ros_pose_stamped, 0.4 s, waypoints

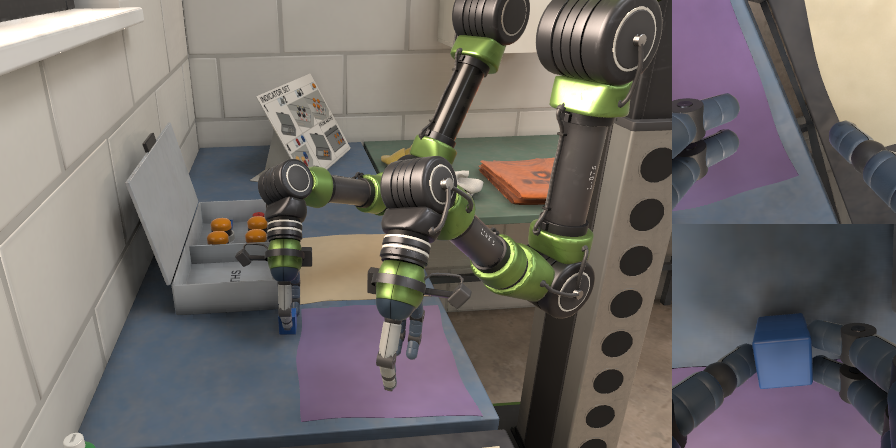R 524 139 33, 0 0 -100, -7 -100 0, 25, tips 0 -22 144, 12 21 146, -12 20 146. L 376 398 119, 0 0 -100, 43 90 0, 52, tips 0 35 146, 12 -34 146, -12 -34 146. Base. Camera 502 1003 594, -7 -91 -41, -100 8 -1
right_pose: {position: {x: 0.5239, y: 0.1388, z: 0.0328}, orientation: {x: 0.999, y: -0.036, z: 0.001, w: 0.002}}
right_gripper: {position: 0.0251}
right_thumb: {thumb_x: 0.0000, thumb_y: -0.0216, thumb_z: 0.1442}
right_index: {index_x: 0.0115, index_y: 0.0207, index_z: 0.1462}
right_middle: {middle_x: -0.0115, middle_y: 0.0205, middle_z: 0.1461}
left_pose: {position: {x: 0.3763, y: 0.3983, z: 0.1187}, orientation: {x: 0.222, y: 0.975, z: 0.001, w: 0.001}}
left_gripper: {position: 0.0519}
left_thumb: {thumb_x: 0.0000, thumb_y: 0.0353, thumb_z: 0.1456}
left_index: {index_x: 0.0115, index_y: -0.0336, index_z: 0.1464}
left_middle: {middle_x: -0.0115, middle_y: -0.0337, middle_z: 0.1464}
base: {forward: 0.0000, left: 0.0000, turn_left: 0.000}

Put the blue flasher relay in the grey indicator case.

right_pose: {position: {x: 0.5269, y: 0.1311, z: 0.1040}, orientation: {x: 0.999, y: -0.044, z: -0.003, w: 0.000}}
right_gripper: {position: 0.0103}
right_thumb: {thumb_x: 0.0000, thumb_y: -0.0105, thumb_z: 0.1404}
right_index: {index_x: 0.0115, index_y: 0.0116, index_z: 0.1433}
right_middle: {middle_x: -0.0115, middle_y: 0.0114, middle_z: 0.1432}
left_pose: {position: {x: 0.3763, y: 0.3985, z: 0.1186}, orientation: {x: 0.222, y: 0.975, z: 0.002, w: 0.001}}
left_gripper: {position: 0.0525}
left_thumb: {thumb_x: 0.0000, thumb_y: 0.0352, thumb_z: 0.1456}
left_index: {index_x: 0.0115, index_y: -0.0343, index_z: 0.1464}
left_middle: {middle_x: -0.0115, middle_y: -0.0338, middle_z: 0.1464}
base: {forward: 0.0001, left: 0.0000, turn_left: 0.000}
